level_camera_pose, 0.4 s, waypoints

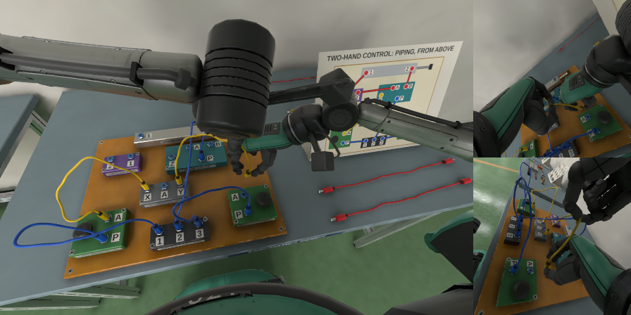R 33 386 245, -15 99 -7, -96 -12 24, 19, tips 15 30 124, 24 64 125, 6 64 125, -10 40 66, -22 39 60. L -5 283 233, 0 100 0, 19 0 -98, 0, tips 18 -39 106, 19 -51 108, 7 -45 63, -10 -43 56, -22 -42 51. Base. Head -11 49. Camera 1315, 2 81 58, 100 -2 0
R508597311485599493404488524019t500500500i500500500m500500500r500500500l500500500 L499571308500600500519500402000t500500500i500500500m500500500r500500500l500500500 B500500500 E500500

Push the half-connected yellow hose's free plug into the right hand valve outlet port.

R508597311486599493404488524004t500508500i500492500m500491501r500501500 Lt501493497i501507495m500501501r499500500l501501501
